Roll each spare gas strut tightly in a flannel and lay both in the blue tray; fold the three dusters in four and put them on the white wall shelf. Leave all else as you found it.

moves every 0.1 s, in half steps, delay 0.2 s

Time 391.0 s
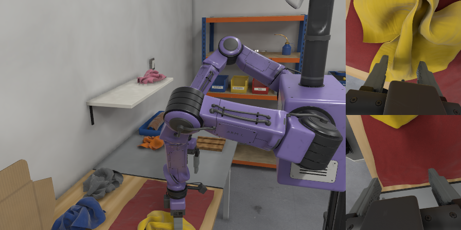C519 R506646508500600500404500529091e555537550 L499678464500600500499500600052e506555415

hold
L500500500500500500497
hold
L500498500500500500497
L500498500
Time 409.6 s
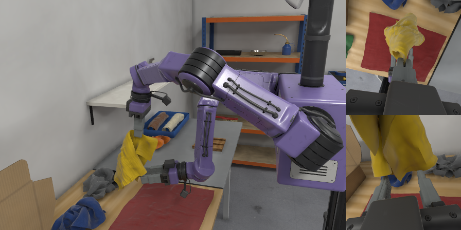C519 R467642493401514509509500600052e539560524 L466601492487599504521499598002e517533419

R468504504500500500500e498518509
Re499508504
hold
hold
hold
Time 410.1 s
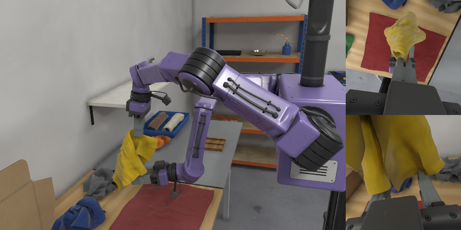C519 R459643494401514509509500600052e539565526 L466601492487599504521499598002e517533419

hold
hold
hold
hold
R500500500500500500494
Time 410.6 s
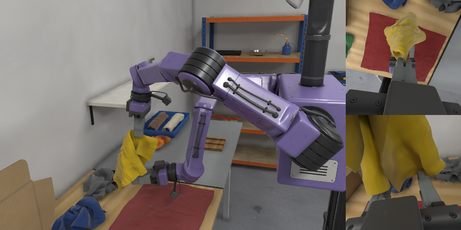C519 R459643494401514509509500600052e539565526 L466601492487599504521499598002e517533419

hold
hold
R500500500500500500494
hold
R502500499500500500496
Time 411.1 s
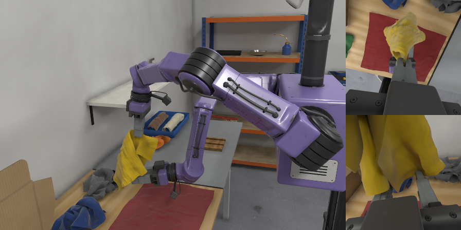C519 R459643494401514509509500600040e539565526 L466601492487599504521499598002e517533419

hold
R500498500500500500494
R500498500
R500498500500500500494
hold
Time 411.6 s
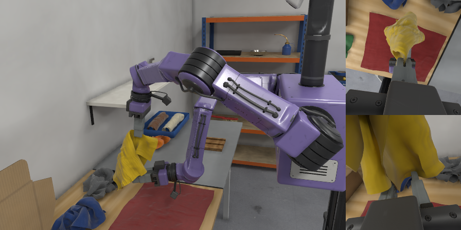C519 R459643494401514509509500600030e539565526 L466601492487599504521499598002e517533419

R500500500500500500496
hold
R500500500500500500494
hold
R500500500500500500495
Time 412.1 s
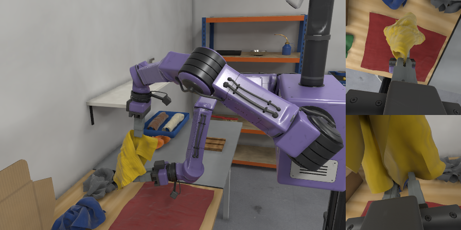C519 R459643494401514509509500600014e539564526 L466601492487599504521499598002e517533419

hold
R500500500500500500497
hold
hold
hold
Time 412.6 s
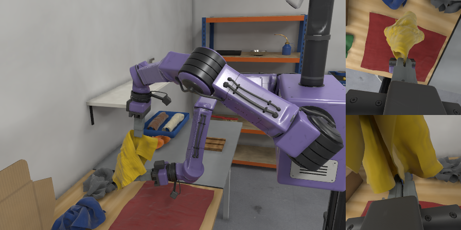C519 R459643494401514509509500600007e539565526 L466601492487599504521499598002e517533419

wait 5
L500500500500500500518
hold
hold
hold
R502498501 L501498496500500500520
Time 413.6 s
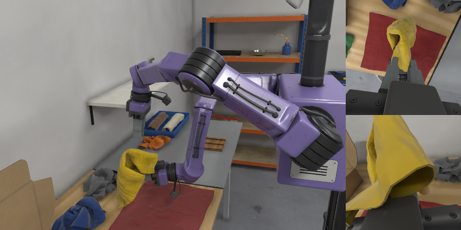C519 R459643494401514509509500600007e539565526 L466601492487599504521499598020e517533419

R504494505 L499498490
R505488511499500498500 L497496478500502500500
R511480522500502494500 L496494459499504498500e495496462
R516472531498504488500 L495492443499504496500e493496448
R521462542499506484500 L495494428498506494500
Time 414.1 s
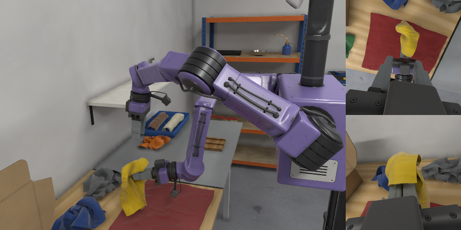C519 R459642495402515509509500600007e539563526 L466601490487599504521499598040e517532418

R525454549499506482500 L499500421498506494496
R529448556499506482500 L504512417
R533442561497506484500 L512522421499504496497
R534438565497506484500 L515534424
R537436566497506482500 L517540426497502497497e502506432
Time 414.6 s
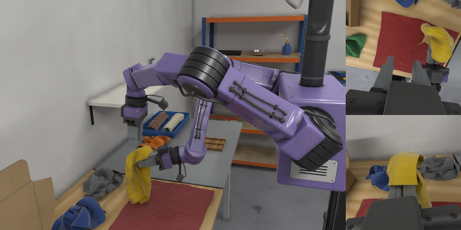C519 R464634504404527512513499599007e543551535 L466601474490599504525499597033e516531405

R537436566497506482500 L520544427497502497500
R537434566497504482500 L520544427499502496496
R537434568497504482500e579438568 L522544427499504496500
R537434568497506482500e584442564 L522542427499504496497
R537434568497506482500 L522544427
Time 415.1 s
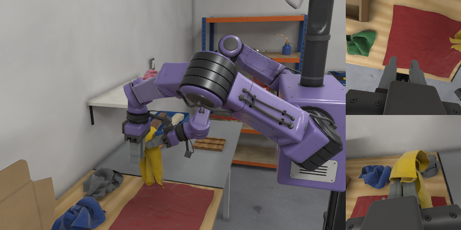C519 R472620518409539515516500599007e555535549 L469610459492600503527499596026e516531390

R537436568497506482500 L522544428497502497497
R538438570497506482500 L523548430497502497500e510522443
R540440571497506482500 L523550432499502496496
R542444577497506482500 L527556437499502496500
R543448581496506480500 L531560443499502496497
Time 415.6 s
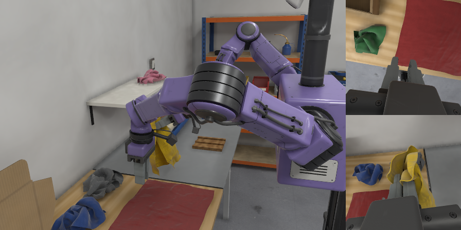C519 R480607533415551517520500598007e574523560 L474620444494600502529500596016e519534377

R546452584496506478500 L534566448
R547454586496508478500e589458483 L535568452499500496497e507530462
R547456586496508478500e583458471 L535570452499500496500e506532465
R545454585496508480500e579484499 L534568452499500496500e507532467
R541456580497508482500e580540565 L533564457499500496500e506528471
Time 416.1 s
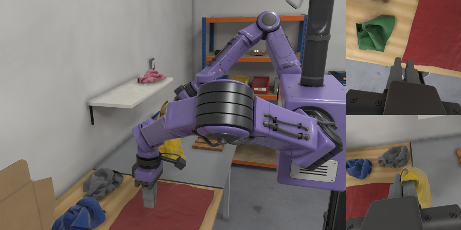C519 R490596549424563518523500597007e594514562 L480633432497600501530500596010e521540367

R539462574495506483500e579596616 L532560461499500496497e505526474
R542466577494506481500e571632629 L531558464e507528475
R546466584496506478500e560636607 L532562461497500497500e506530473
R537472568497506482500e540604569 L527550467e506524479
R524482539 L516532476e503514489
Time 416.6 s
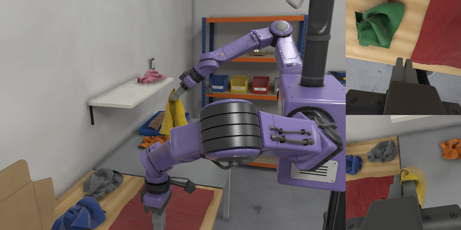C519 R498587565434572519527500596007e611524576 L487646423499600501530499595005e522546361

Le501506496
hold
hold
hold
hold
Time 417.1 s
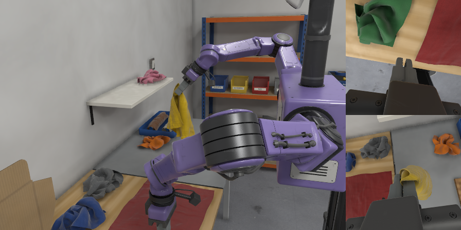C519 R502584571439577519529500596007e617537584 L490652419500600500530500596005e522549358

hold
hold
hold
hold
hold
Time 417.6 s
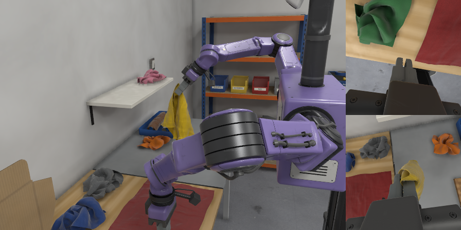C519 R502584572439577519530500596007e617537584 L490652419500600500530500596005e522549358

hold
R500500500
hold
hold
hold
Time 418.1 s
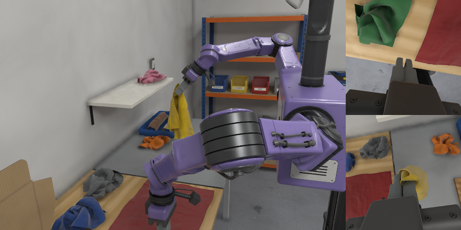C519 R502585572439577519530500596007e617537584 L490652419500600500530500596005e522549358

hold
hold
hold
hold
hold
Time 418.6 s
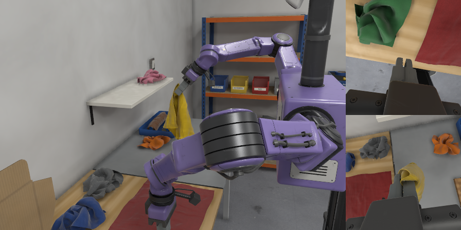C519 R502585572439577519530500596007e617537584 L490652419500600500530500596005e522549358

hold
hold
hold
L492526502
L483552507
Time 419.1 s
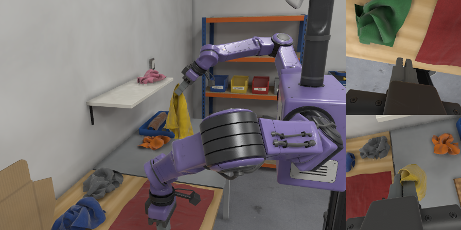C519 R502585572439577519530500596007e617537584 L490652419500600500530500596005e522549358

L476572509
L472576511
L472578511
L474576510e467542537
L481570508502500501500
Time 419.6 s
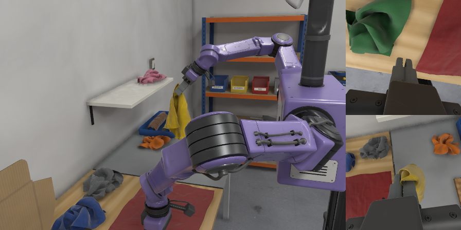C519 R502585572439577519530500596007e617537584 L486663421500600499530500596005e517553364

L490562501
L496558499
L499552498
L499536498
L499518498
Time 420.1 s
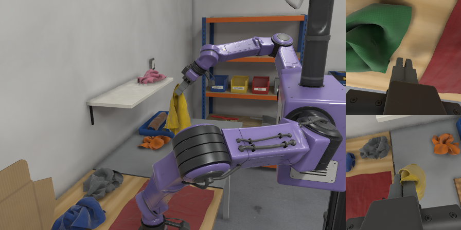C519 R502585572439577519530500596007e617537584 L483678422500600500529500596005e511561371

hold
hold
hold
hold
hold
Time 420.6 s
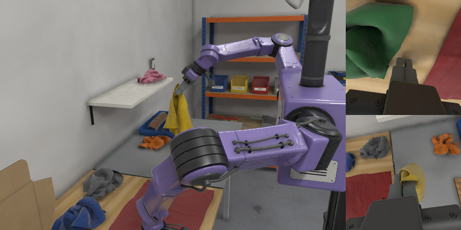C519 R502585572439577519530500596007e617537584 L482681421500600500530500596005e510563373

L500500500500500500510
hold
hold
hold
L500500500500500500510
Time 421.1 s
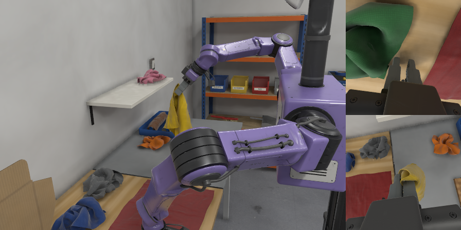C519 R502585572439577519530500596007e617537584 L482681421500600500530500596015e510563373

hold
hold
hold
L500500500500500500510
hold
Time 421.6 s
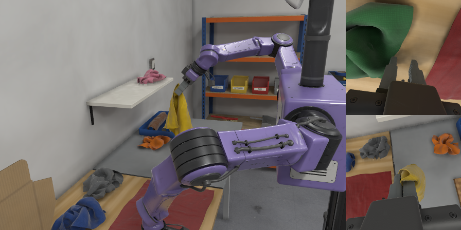C519 R502585572439577519530500596007e617537584 L482681421500600500530500596025e510563373

hold
hold
L500500500500500500510
hold
hold
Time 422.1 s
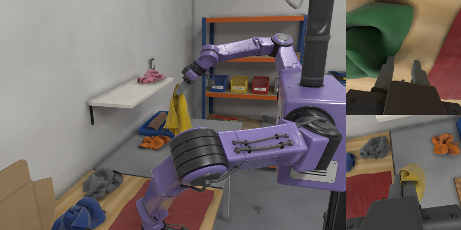C519 R502585572439577519530500596007e617537584 L482681421500600500530500596045e510563373

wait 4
L502498499500500500508
hold
L500500500500500500507
L500500500
L500500500500500500507
